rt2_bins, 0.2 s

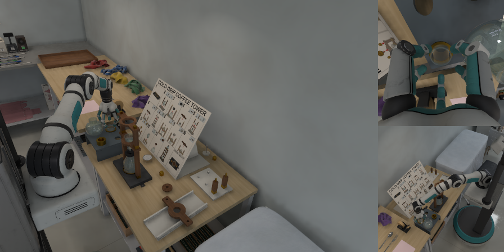R 452 605 145, 0 0 -100, -32 95 0, 70, tips 0 -43 147, 41 -13 147, 25 35 147, -25 35 147, -41 -13 147. Base. Camera 35 -762 1012, 51 67 -54, 82 -57 6

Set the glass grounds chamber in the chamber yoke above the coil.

0 128 128 122 128 128 128 142 128 128 128 128 128 128 128 128 128 128 128 128 128 128 128 128 128 128
